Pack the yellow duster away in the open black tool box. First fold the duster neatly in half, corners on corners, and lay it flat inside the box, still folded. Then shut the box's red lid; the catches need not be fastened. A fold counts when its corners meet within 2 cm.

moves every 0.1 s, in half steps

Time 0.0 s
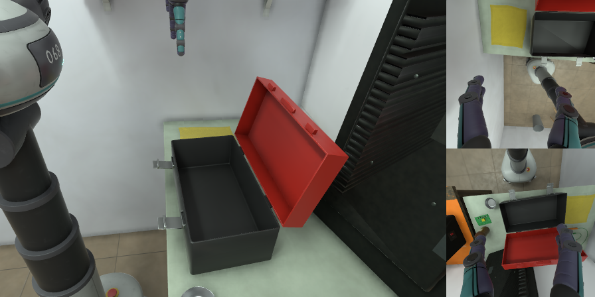C535 R482534374500600500483500599083t500450596i508549597m492549597e450485329 L468537455500600500517500402083t500550596i508451597m492451597e427480420

hold
R500502500 L500502500
R500508500e500510500 L500508500e500510500
R500518500e500520500 L500518500e500520500
R498526499e500528500 L498526499e500528500
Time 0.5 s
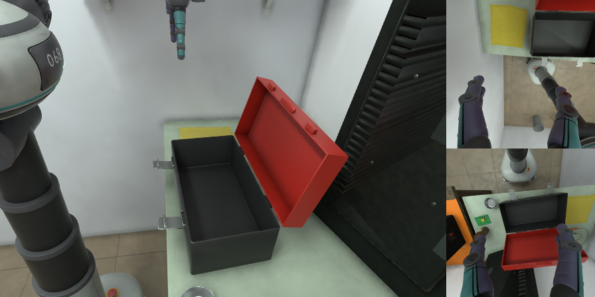C535 R483536374500600500483500599083t500450596i508549597m492549597e450487329 L468539455500600500517500401083t500550596i508451597m492451597e427482420

R498534499e500534500 L498534499e500534500
R500542500e500540500 L500542500e500540500
R500548500e502542501 L500548500e502542501
R500550500e502542501 L500550500e502542501
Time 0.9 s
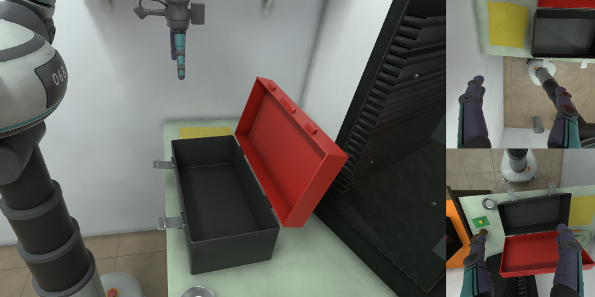C535 R482545374500600500483500599083t500450596i508549597m492549597e451495329 L468548455500600500517500401083t500550596i508451597m492451597e427490420

R500544500e500540500 L500544500e500542500
R498540499e500540500 L498540499e500540500
R498538499e500540500 L498538499e500540500
R500540500e500540500 L500540500e500540500
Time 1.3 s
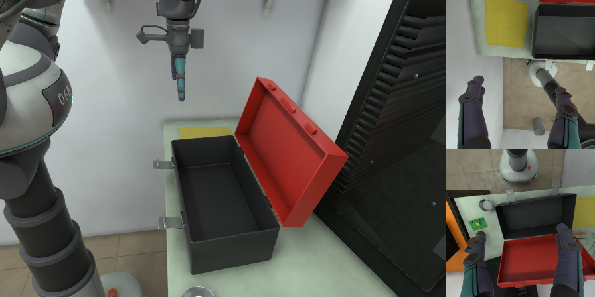C535 R482555374500600500483500599083t500450596i508549597m492549597e451504329 L468558455500600500517500401083t500550596i508451597m492451597e427499420

R500540500e500540500 L500540500e500540500
R500538500e500540500 L500538500e498540499
R501540498e500540500 L500538500e500540500
R498540499e500540500 L498538499e500540500
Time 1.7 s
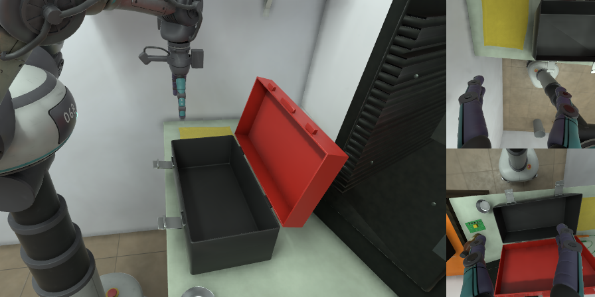C535 R483564374500600500483500599083t500450596i508549597m492549597e451513329 L468567455500600500517500401083t500550596i508451597m492451597e427508420

R498538499e500540500 L498538499e498540499
R500540500e500542500 L500540500e500542500
R500540500e500542500 L500540500e500542500
R500540500e500542500 L500542500e500542500
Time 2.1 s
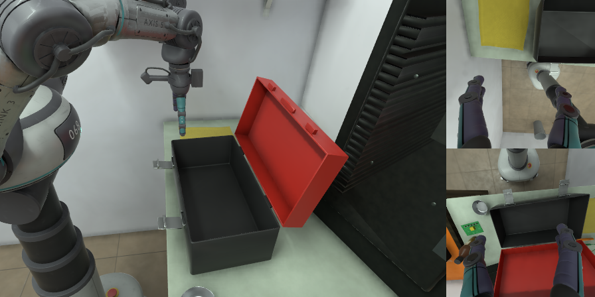C535 R482573374500600500483500599083t500450596i508549597m492549597e451522329 L468575455500600500517500401083t500550596i508451597m492451597e427517420

R500538500e500540500 L500540500e500542500
R500540500e500540500 L500540500e500540500
R500538500e500540500 L498538499e498540499
R498542499e500542500 L498542499e500542500
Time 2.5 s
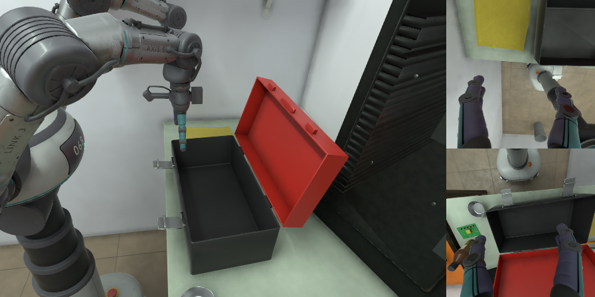C535 R483581374500600500483500599083t500450596i508549597m492549597e451531329 L468584455500600500517500401083t500550596i508451597m492451597e427526420

R498542499e500542500 L500542500e500542500
R500540500e500542500 L500540500e500542500
R500540500e500542500 L500540500e500542500
R500542500e500542500 L500540500e500542500
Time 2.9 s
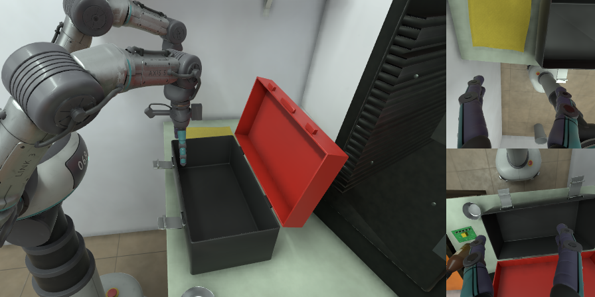C535 R482591374500600500483500599083t500450596i508549597m492549597e451540329 L468593455500600500517500401083t500550596i508451597m492451597e427535420

R500542500e500540500 L501542498e500542500
R500540500e500540500 L499540497e500540500
R498534499e498540499 L498534499e498540499
R498526499e498540499 L499526502e496540499
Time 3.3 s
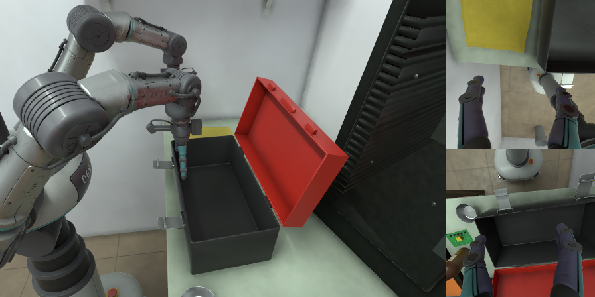C535 R482599374500600500483500599083t500450596i508549597m492549597e450549329 L468602455500600500517500401083t500550596i508451597m492451597e427544420

R500518500e498528499 L500518500e498528499
R501510498 L500510500e500512500
hold
hold
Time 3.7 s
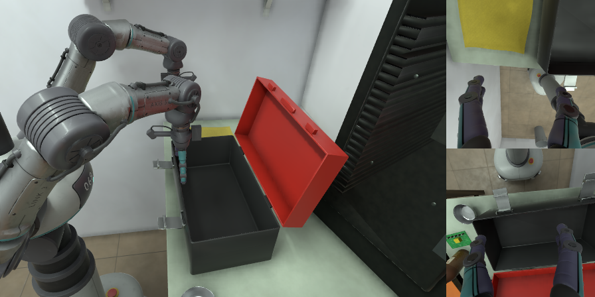C535 R482602374500600500483500599083t500450596i508549597m492549597e450552329 L468605455500600500517500401083t500550596i508451597m492451597e427548420

hold
R499500497
R494496485 L496506505502500494500t500496500i500504500m500504500
R490492469 L492514512502500488500t500493500i500507500m500507500
R484486444 L486524523503502480500t500490500i500510500m500510500
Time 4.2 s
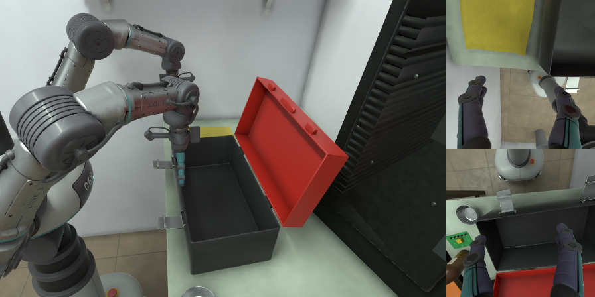C535 R481601370500600500483500599083t500450596i508549597m492549597e449551325 L467606457504600501517500401081t500547596i508454597m492454597e425547421

R478484423 L482534534503502472500t500489500i500511500m500511500
R473488412 L481538538505500468500t500490500i500511500m500511500
R471496407 L481540538507500468500t500492500i500511500m500511500
R471504405e473502406 L481540538507502468500t500494500i500511500m500511500
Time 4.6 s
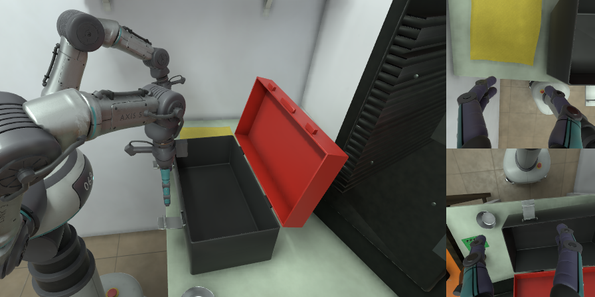C535 R476599352501600500483500599083t500450596i508549597m492549597e442546309 L463614464526596504516500401057t500535596i508467597m492467597e417546429

R471512405e485522395 L478540539505502466500t500495500i500511500m500511500
R471514405e492540389 L480542540504502465500t500495500i500505500m500505500e453520556
R471514405e492556389 L482544538505502466500t500493500i500505500m500505500e474522546
R473516406e490570395 L486546540507502468500t500492500i500504500m500504500e482528547
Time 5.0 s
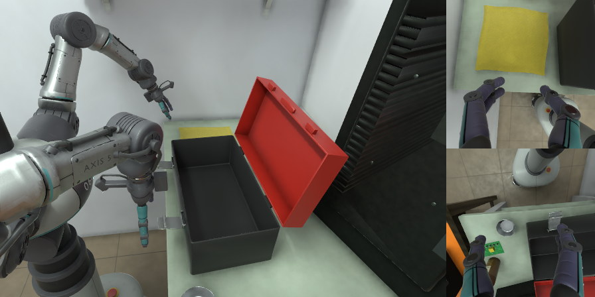C535 R470601332501600500483500599083t500450596i508549597m492549597e440555285 L460623473550586507515499401043t500529596i508475597m492475597e408550440

R475514413e490580408 L487548542507500468500t500500499i500504499m500504499e479538554
R480510436e491570433 L489550545505500468500t500487497i500514497m500514497e478548556
R487508457e495550460 L492548542506500470500t500498500i500501500m500501500e479554554
R495504479e498526482 L495536532506500477500t500494500i500503500m500503500e484546541
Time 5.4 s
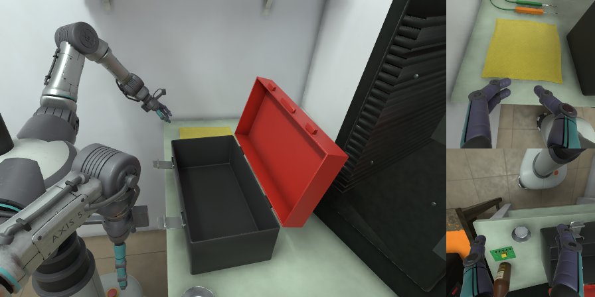C535 R466604317501600500483500599083t500450596i508549597m492549597e438569270 L458634482568573510515499401025t500520595i508484596m492484596e403560452

L497524522503500484500t500502501i500494501m500494501e488532528
L498512512501500490500e493518514
R500500500 L501504504501500496500e498506506
hold
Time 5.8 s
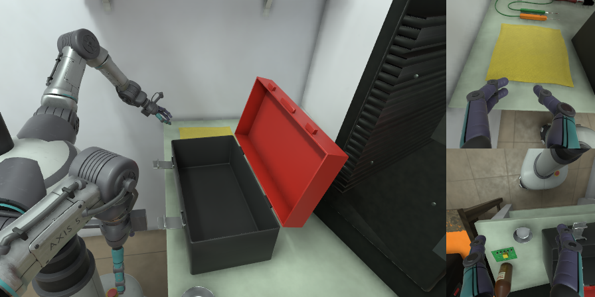C535 R466604316501600500483500599083t500450596i508549597m492549597e438570269 L457637485574567511515500401031t500522596i508479597m492479597e402564456

hold
L507504509500500506500
L518510521502498513500e554500491
L531518538503494522500e585508487
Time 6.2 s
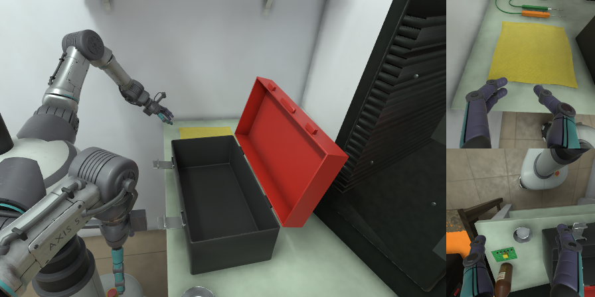C535 R466604316500600500483500599083t500450596i508549597m492549597e438570269 L459638487570570512516501401032t500522596i508479597m492479597e407564455

L542526549505492529500
L546532552505492529500
L541534546503494527500
L529538531502496520500
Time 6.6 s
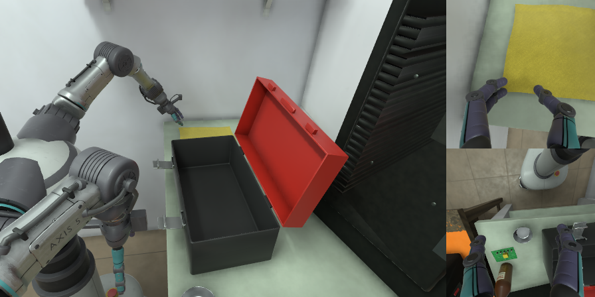C535 R466604316500600500483500599083t500450596i508549597m492549597e438570269 L468645498553583517520508402032t500522596i508479597m492479597e428572452

L516538516502496511500
L506530508
L501520504
L500510500500500500500
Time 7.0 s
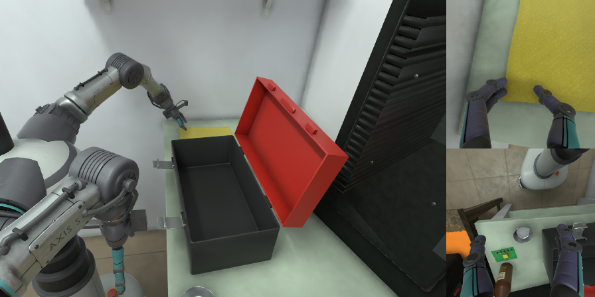C535 R466604316500600500483500599083t500450596i508549597m492549597e438570269 L470651500549585519521510403032t500522596i508479597m492479597e433579453

hold
hold
hold
L498504499
L498512499
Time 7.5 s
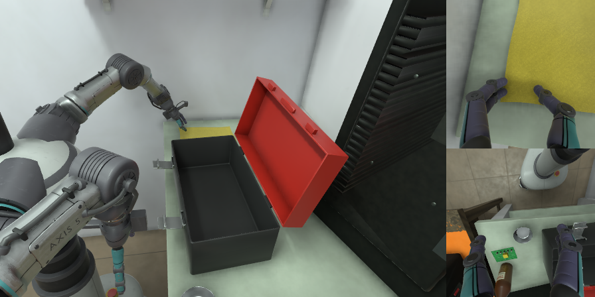C535 R466604316500600500483500599083t500450596i508549597m492549597e438570269 L470652500549585519521510403032t500522596i508479597m492479597e433580453

L500516500
L500516500
L500514500
L500510500
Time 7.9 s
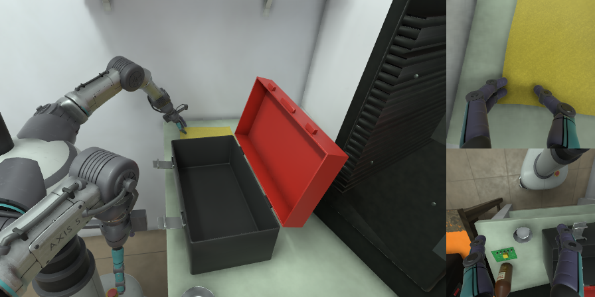C535 R466604316500600500483500599083t500450596i508549597m492549597e438570269 L470656500549585519521510403032t500522596i508479597m492479597e433582454

L500506500
L500506500
hold
L499506502
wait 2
L500506500499500502500t500499500i500502500m500501500
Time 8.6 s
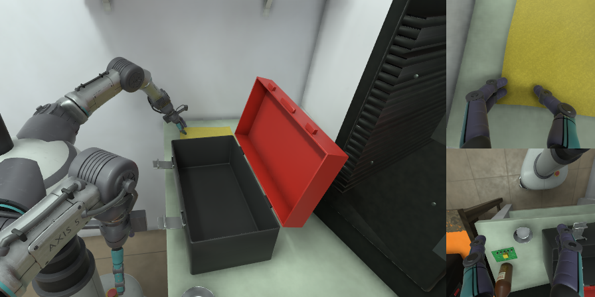C535 R466604316500600500483500599083t500450596i508549597m492549597e438570269 L470656500549585519521510403032t500522596i508479597m492478596e432582454

Lt500495500i500505500m500505500
hold
L499504502i500505500m500504500
Lt500496500i500505500m500504500
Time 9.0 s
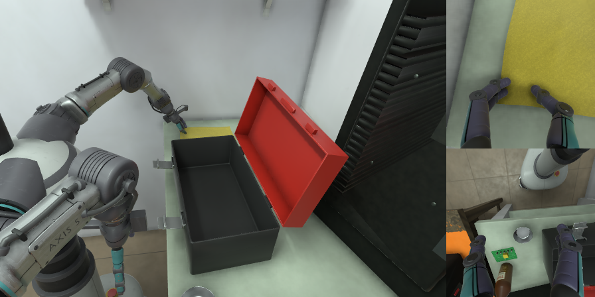C535 R466604316500600500483500599083t500450596i508549597m492549597e438570269 L470656500549585519521510403025t500518596i508483597m492480596e433583454

Lt500496500i500505500m500504500
L498506499t500496500i500505500
Lt500496500i500505500
Lt500496500i500505500m500504500
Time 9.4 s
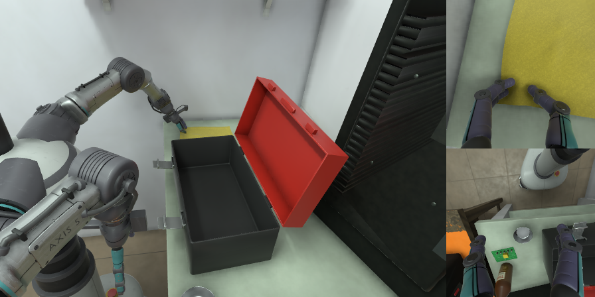C535 R466604316500600500483500599083t500450596i508549597m492549597e438570269 L470656500549585519521510403018t500514596i508488597m492480596e433583454

Lt500496500i500505500
L500504500t500496500i500505500
Lt500496500i500505500m500499500
L500506500t500496501i500505500
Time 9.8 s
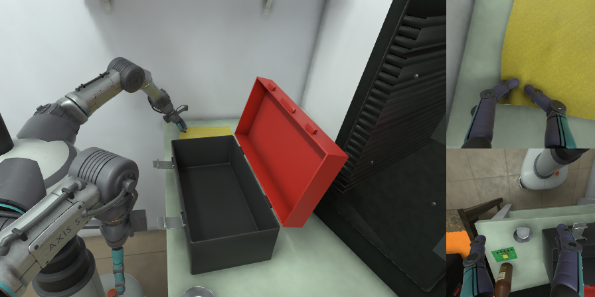C535 R466604316500600500483500599083t500450596i508549597m492549597e438570269 L470656500548585519521510403011t500510596i508494597m492481596e433583454

Lt500496501i500505500
Lt500496500i500505500m500499501
Lt500495500i500506499
Lt500494500i500507499
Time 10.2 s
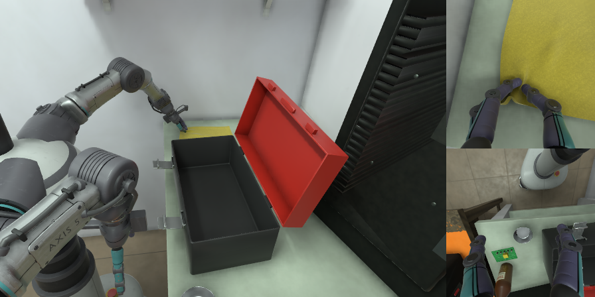C535 R466604316500600500483500599083t500450596i508549597m492549597e438570269 L470656500549585519521510403007t500506597i508496598m492480596e433583454

hold
Lt500492496i500509496m500505500
Lt500480486i500520488m500517496
Lt500472475i500529479m500526490
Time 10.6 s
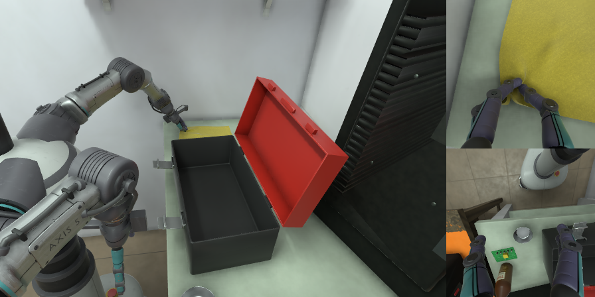C535 R466604316500600500483500599083t500450596i508549597m492549597e438570269 L470656500549585519521510403000t500502595i508496598m492485595e433583454

L498504499t500472473i500530477m500526488
Lt500475476m500520491
L500504500t500475476
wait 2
L500492500
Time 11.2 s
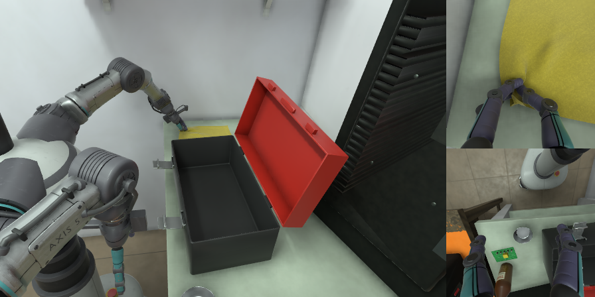C535 R466604316500600500483500599083t500450596i508549597m492549597e438570269 L470656500548585519521510403000t500500594i508498598m492489594e433583454

L498480499
L499462497498500499500
L503444491496502501500
L509432475489504507500
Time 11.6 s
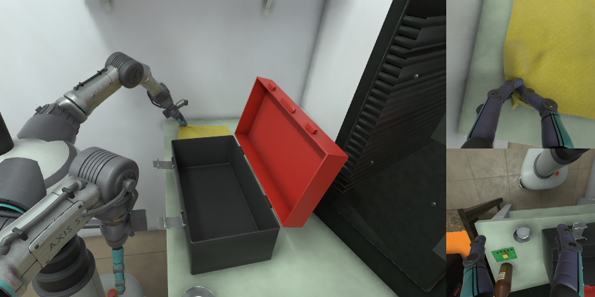C535 R466604316500600500483500599083t500450596i508549597m492549597e438570269 L470649499549586517520508402000t500500594i508498598m492489594e433577452

L513430458485506512500
L518440443486506516500
L519456433488506521500
L516482429493504521500
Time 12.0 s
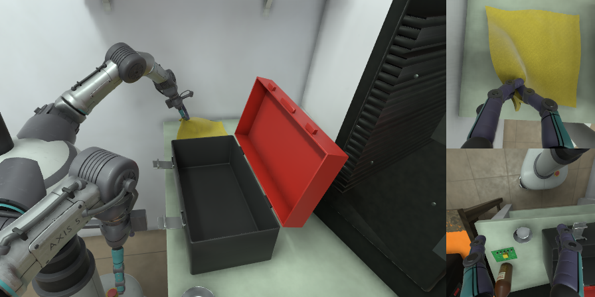C535 R466604316500600500483500599083t500450596i508549597m492549597e438570269 L473636488538592506515501401000t500501594i508498598m492489594e438569440

L512506430500504517500
L506526439508502513500
L501538449515500512500e528500450
L497536465516500510500
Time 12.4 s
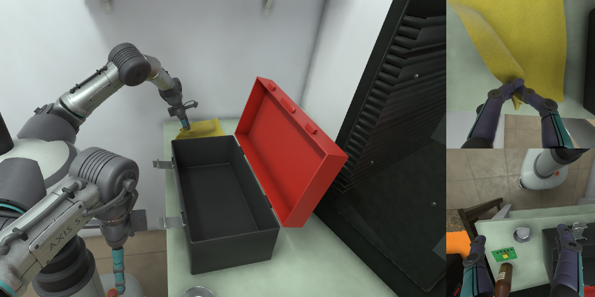C535 R466604316500600500483500599083t500450596i508549597m492549597e438570269 L475641474528595511514507401000t500500594i508498598m492489594e444566429

L498524480513500506500
L499512491
hold
hold
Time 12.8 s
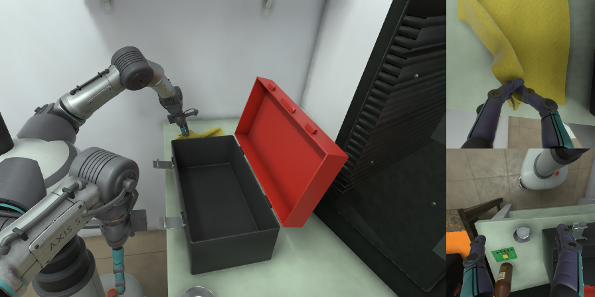C535 R466604316500600500483500599083t500450596i508549597m492549597e438570269 L475644472525595516514513402000t500500594i508498598m492489594e446567426

hold
hold
hold
hold
L499504497502500501500
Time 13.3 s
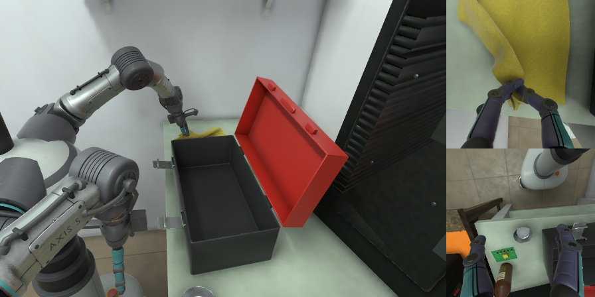C535 R466604316500600500483500599083t500450596i508549597m492549597e438570269 L475644472525595516514513402000t500500594i508498598m492489594e446567426

L498510493504500501500
L499518489508500501500
L499524489510500501500
L498526487509500503500
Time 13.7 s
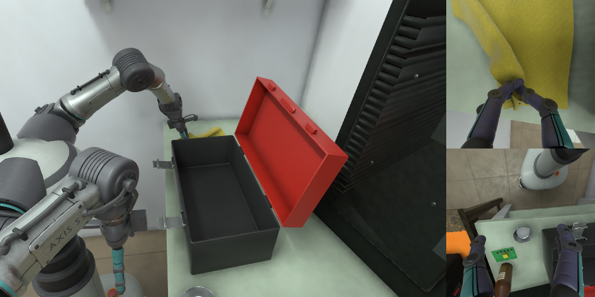C535 R466604316500600500483500599083t500450596i508549597m492549597e438570269 L474648470524595522513519403000t500500594i508498598m492489595e447568425

L498526487509498503500
L498520489508498503500
L498514493506500502500
hold
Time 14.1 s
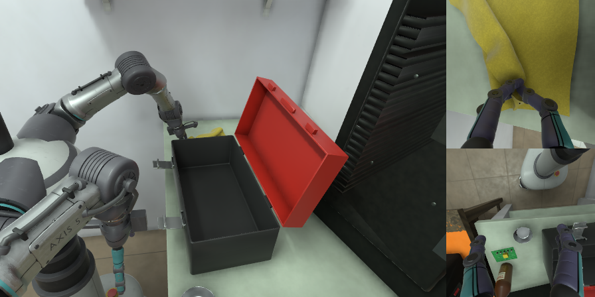C535 R466604316500600500483500599083t500450596i508549597m492549597e438570269 L474652468522594527514524404000t500500594i508498598m492489595e448569424

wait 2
Lt500478480i500524482m500515492
Lt500493494i500507494m500504499
Lt500517501i500485499m500491502
Lt500525502i500478499m500486502
Lt500529502i500474499m500484502
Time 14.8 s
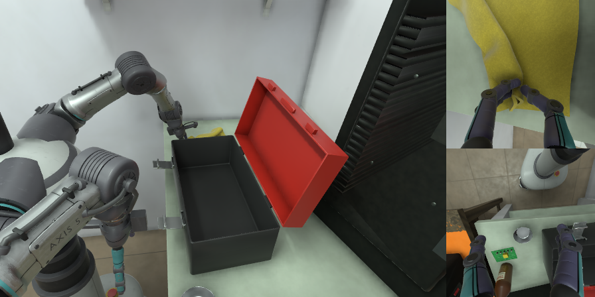C535 R466604316500600500483500599083t500450596i508549597m492549597e438570269 L474652468522594527514524404012t500511595i508490597m492484596e448569425

Lt500517501i500480499
Lt500506500i500492500m500495500
Li500499500m500499500
Lm500501500
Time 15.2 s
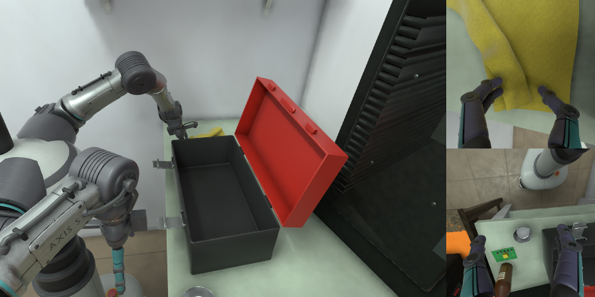C535 R466604316500600500483500599083t500450596i508549597m492549597e438570269 L474652468522594527513524404042t500527596i508473597m492474597e448569425

hold
hold
L499490502498500495500t500499500i500502500m500502500
L499476502493500491500t500496500i500503500m500503500
L500462506488500485500t500499500i500501500m500501500
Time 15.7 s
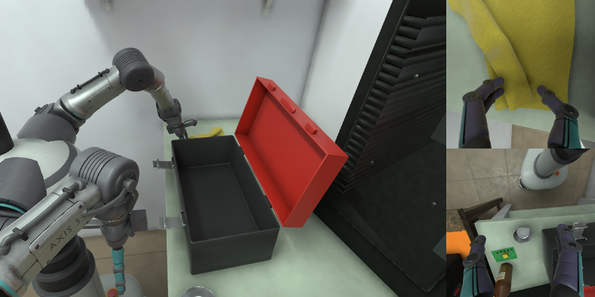C535 R466604316500600500483500599083t500450596i508549597m492549597e438570269 L474650468525594525514522403039t500526596i508475597m492475597e446567426

L504452512488498481500
L514454522489492477500
L522458527493484477500
L529462531496480475500e487494512
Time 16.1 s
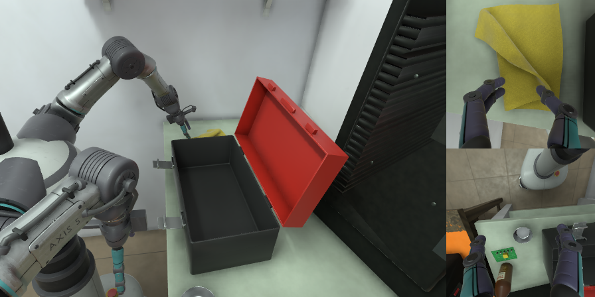C535 R466604316500600500483500599083t500450596i508549597m492549597e438570269 L477640472539590520523511403038t500525596i508476597m492476597e440562431

L531466534497478473500e488498517
L531468534497478473500e487500519
L529470533496480475500
L523476525498484480500
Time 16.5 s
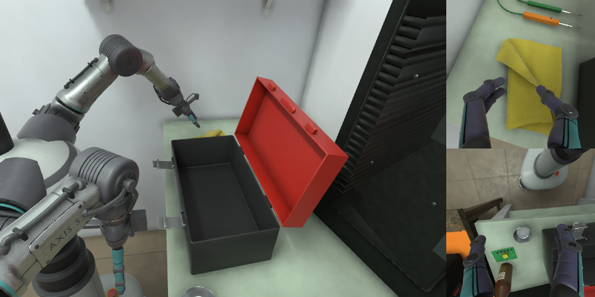C535 R466604316500600500483500599083t500450596i508549597m492549597e438570269 L484633479552582525539503408038t500525596i508476597m492476597e437562434

L516482516498488487500
hold
L501498503501498498500
hold
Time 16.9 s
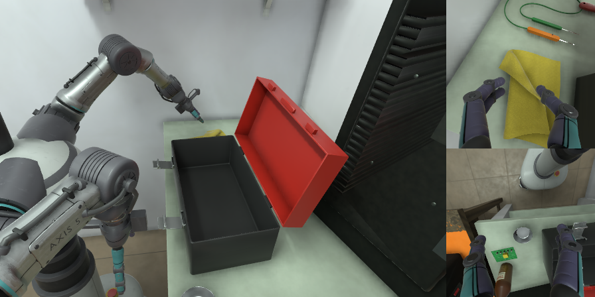C535 R466604316500600500483500599083t500450596i508549597m492549597e438570269 L486631482555579527544500410038t500525596i508476597m492476597e436562436

hold
L502502501502496501500t500498500i500502500m500502500
L506506502502488501500t500497500
L510510501504480499500t500488497i500509498m500509498
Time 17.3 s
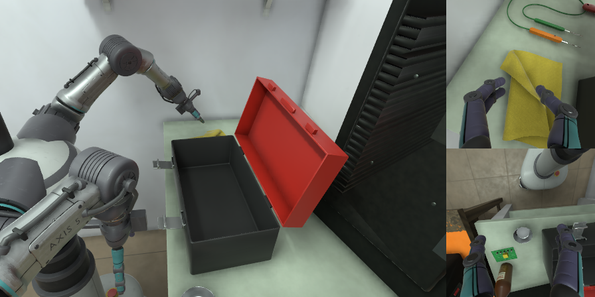C535 R466604316500600500483500599083t500450596i508549597m492549597e438570269 L486632482554579530548501412036t500524596i508477597m492477597e437562435

L513514505506472500500t500498500i500502500m500502500
L513516506508468503500t500492498i500507499m500507499
L515516505508466501500t500504501i500498501m500498501
L515514505508466501500
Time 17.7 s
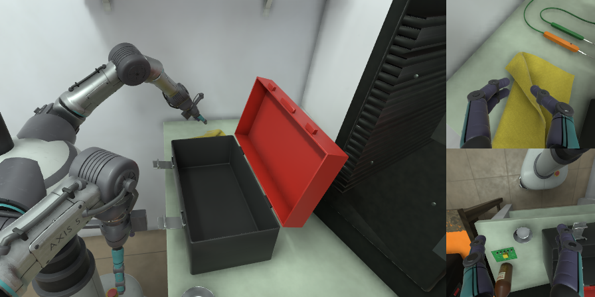C535 R466604316500600500483500599083t500450596i508549597m492549597e438570269 L489635483545577546567505426024t500517595i508482596m492482596e444567429

L514514507506466500500
L517516506506466500500m500498500
L517516506508466501500
L517516506508466501500
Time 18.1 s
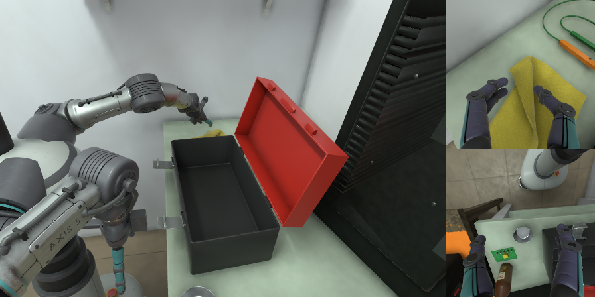C535 R466604316500600500483500599083t500450596i508549597m492549597e438570269 L492638485531574560583510445031t500522596i508479597m492479597e456582415

L517516506507466498500
L517516506507464498500
L515516505506464500500
L515516505506466500500
